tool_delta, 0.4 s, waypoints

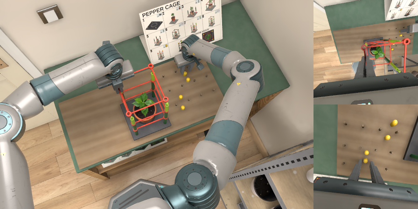R 148 1363 619, 0 100 0, -92 0 -38, 32. L -144 1047 396, 0 100 0, 92 0 38, 5. Base. Camera 1428, 0 95 30, 100 0 0

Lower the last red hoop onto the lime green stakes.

R499501500500500500500 L497506519499500500495 B500500500
